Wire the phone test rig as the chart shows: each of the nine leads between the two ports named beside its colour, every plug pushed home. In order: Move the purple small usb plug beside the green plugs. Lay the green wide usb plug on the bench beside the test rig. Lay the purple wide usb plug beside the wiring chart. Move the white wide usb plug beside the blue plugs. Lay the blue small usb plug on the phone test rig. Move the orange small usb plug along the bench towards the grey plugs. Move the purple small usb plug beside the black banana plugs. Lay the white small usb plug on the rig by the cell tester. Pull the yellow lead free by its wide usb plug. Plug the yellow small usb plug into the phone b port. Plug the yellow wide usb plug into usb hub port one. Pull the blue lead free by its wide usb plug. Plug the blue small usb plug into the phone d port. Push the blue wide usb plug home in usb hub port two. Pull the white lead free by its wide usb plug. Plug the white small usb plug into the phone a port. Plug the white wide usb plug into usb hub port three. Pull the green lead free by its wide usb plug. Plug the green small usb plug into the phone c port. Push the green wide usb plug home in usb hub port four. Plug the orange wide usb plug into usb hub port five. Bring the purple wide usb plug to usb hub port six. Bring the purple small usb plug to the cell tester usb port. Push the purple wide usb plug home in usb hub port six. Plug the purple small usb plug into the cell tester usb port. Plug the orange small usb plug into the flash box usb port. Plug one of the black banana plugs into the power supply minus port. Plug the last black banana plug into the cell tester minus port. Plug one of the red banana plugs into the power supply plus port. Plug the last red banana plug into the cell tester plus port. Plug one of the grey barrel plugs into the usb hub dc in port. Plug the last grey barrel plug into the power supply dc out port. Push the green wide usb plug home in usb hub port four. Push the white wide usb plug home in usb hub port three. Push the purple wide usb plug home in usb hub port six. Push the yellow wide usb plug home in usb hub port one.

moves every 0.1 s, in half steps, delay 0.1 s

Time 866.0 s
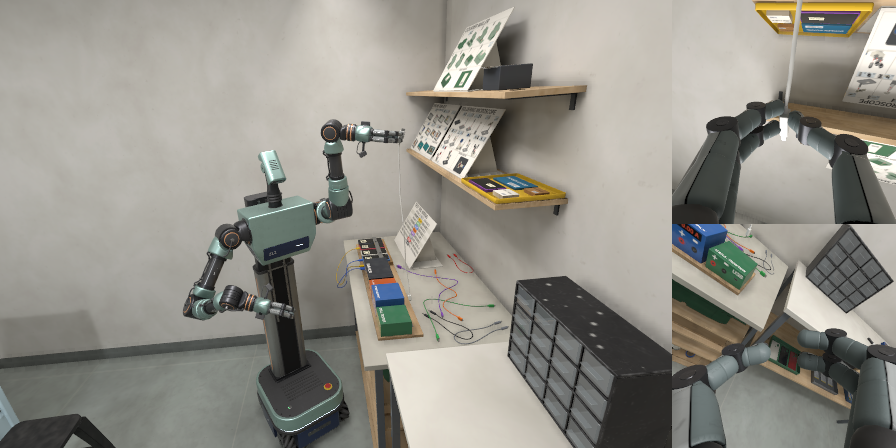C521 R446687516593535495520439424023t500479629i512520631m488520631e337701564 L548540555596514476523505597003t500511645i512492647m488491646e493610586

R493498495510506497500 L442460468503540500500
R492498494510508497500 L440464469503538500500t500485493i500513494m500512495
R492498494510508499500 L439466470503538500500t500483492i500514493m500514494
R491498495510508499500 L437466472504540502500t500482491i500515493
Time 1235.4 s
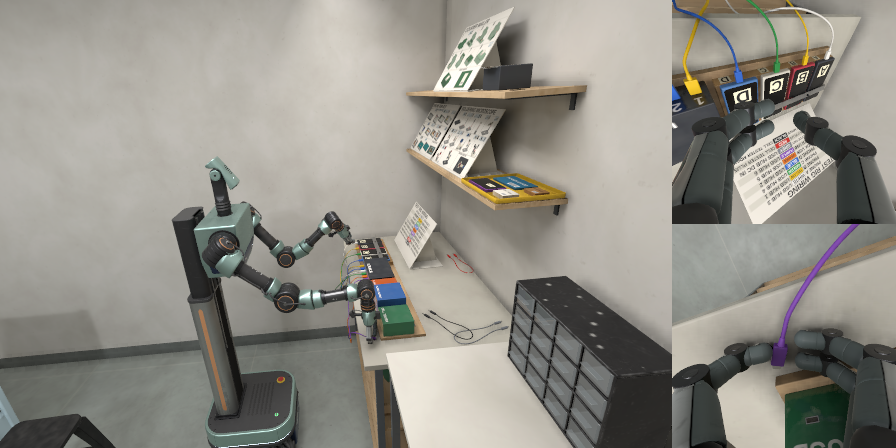C521 R517745548505600499522500598019t500481630i512517630m488517631e434689551 L505696705538571559486441580018t500518645i512483646m488483647e418700667

R495500497500510500500t500500499
R493500498501522502500
R493500498501522502500
R494502499t500501500
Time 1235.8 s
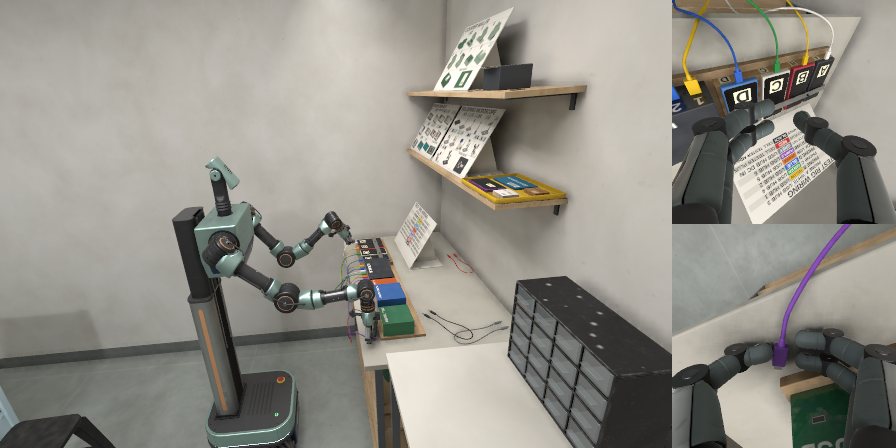C521 R517745548504600499531500595019t500481629i512518631m488517631e434690551 L505696705537571559486441580018t500518645i512483646m488483647e418700667

hold
hold
hold
R494500499t500505500i500496501m500495500
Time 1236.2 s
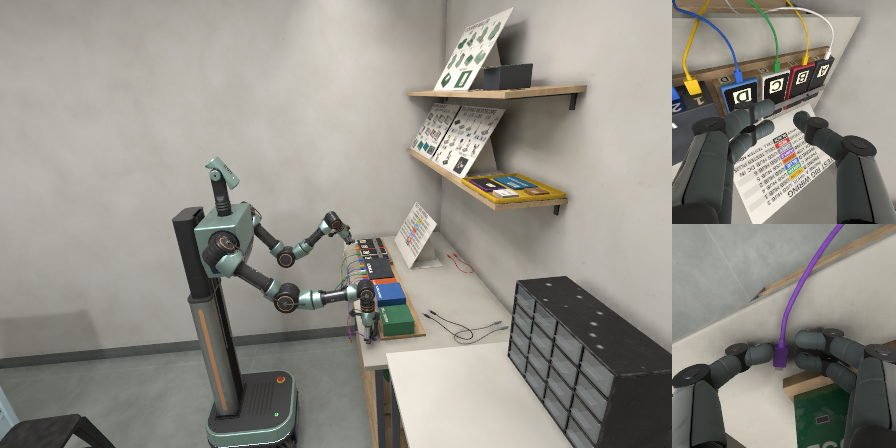C521 R516745548504600499534500594018t500482629i512518630m488517631e434690550 L505696705537571559486441580018t500518645i512483646m488483647e418700667

Ri500495500
Ri500495500m500495500
R496500498t500503500i500495500m500495500
Rt500498500i500495500m500499499
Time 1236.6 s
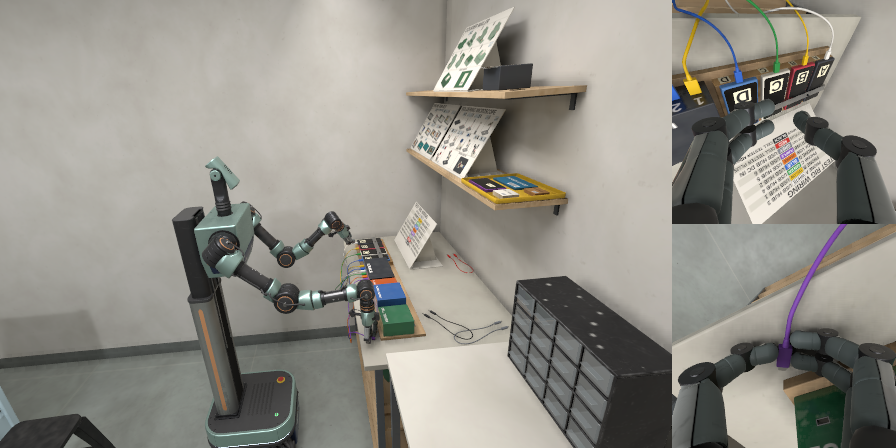C521 R516745548504600499534500594010t500486629i512513630m488513631e434690550 L505696705537571559486441580018t500518645i512483646m488483647e418700667

R497500500i500495500
Ri500495500
Ri500495500
Ri500495500
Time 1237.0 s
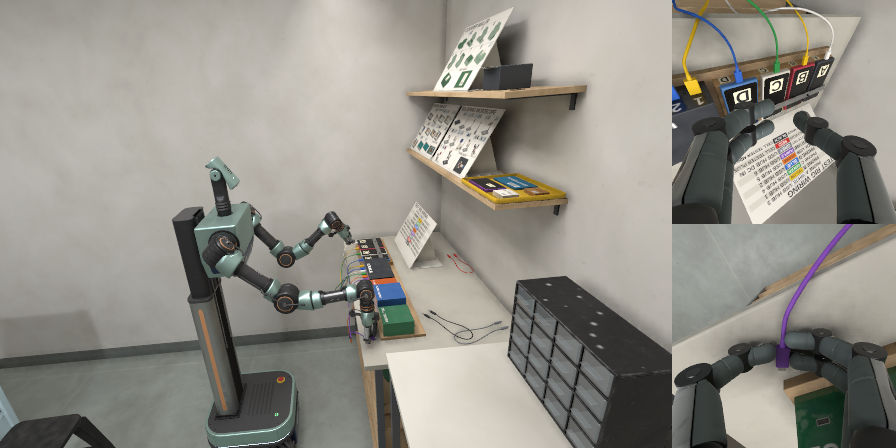C521 R516745548504600499534500594009t500484629i512508630m488512630e434690550 L505696705537571559486441580018t500518645i512483646m488483647e418700667

Rt500503500i500500499m500499500
Rt500505498i500499499m500497499
hold
hold
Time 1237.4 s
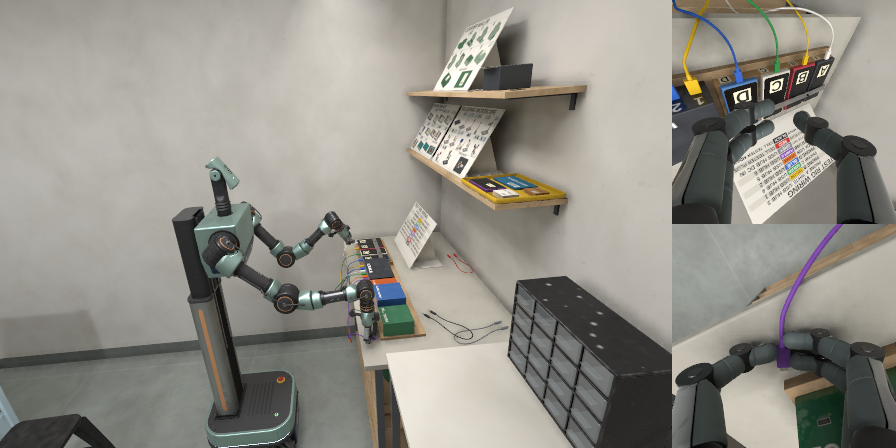C521 R516745548504600499534500594007t500486629i512508630m488512630e434690550 L505696705537571559486441580018t500518645i512483646m488483647e418700667

hold
Rt500504498i500497499m500496499
Rt500508496i500495497m500494497
Rt500511494i500492496m500491496
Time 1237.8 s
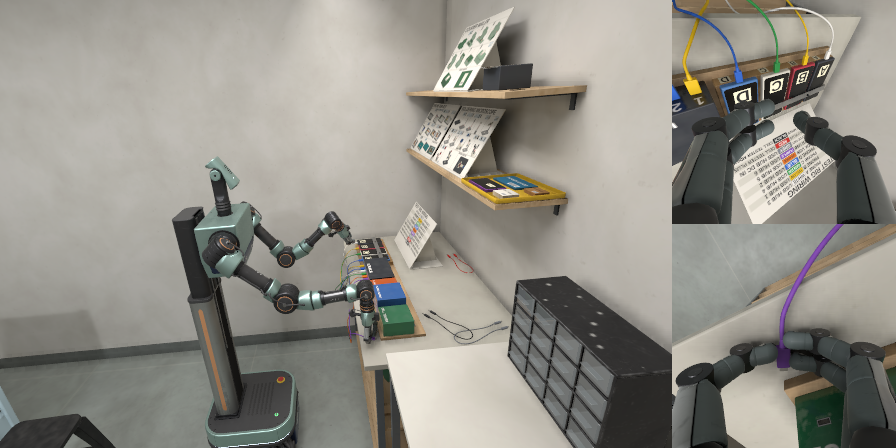C521 R516745548504600499534500594006t500486629i512507630m488512630e434690550 L505696705537571559486441580018t500518645i512483646m488483647e418700667

Rt500511494
Rt500511494i500491496
Rm500491496
hold
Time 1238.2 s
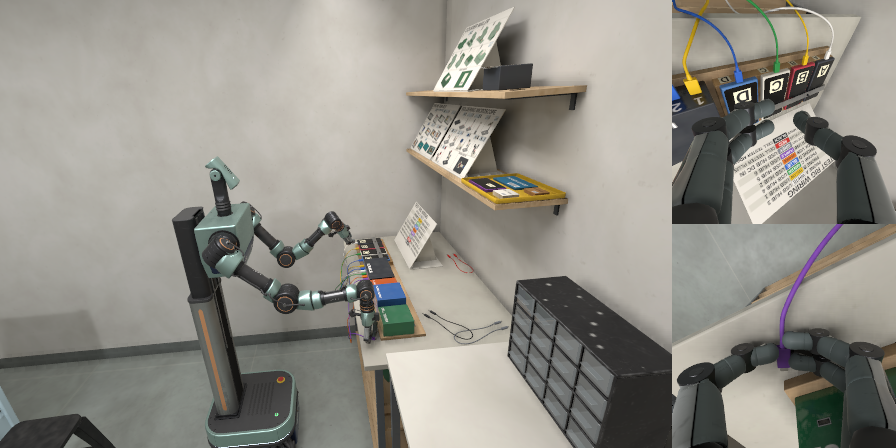C521 R516745548504600499534500594005t500487629i512507630m488511630e434690550 L505696705537571559486441580018t500518645i512483646m488483647e418700667

Rm500490495
hold
R497492500
R497486500
R497482500
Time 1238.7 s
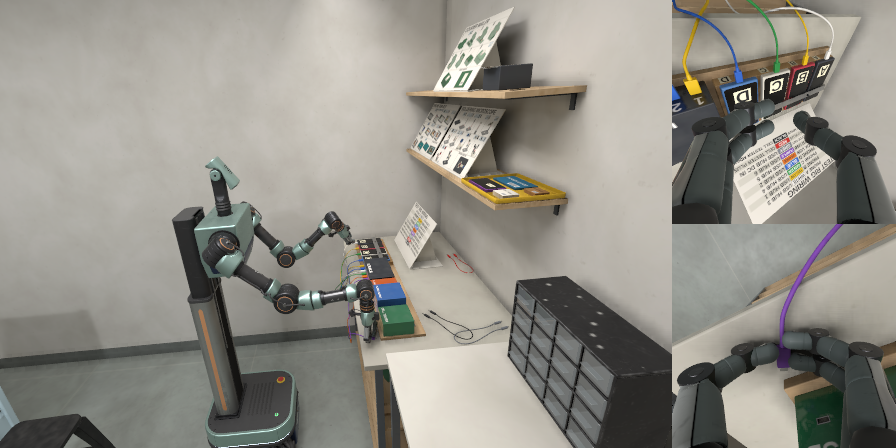C521 R516745548504600499534500594005t500487629i512507630m488511630e434690550 L505696705537571559486441580018t500518645i512483646m488483647e418700667

R498480501500498500500
R501480504500486497500
R505482506502474496500
R506486508502468496500
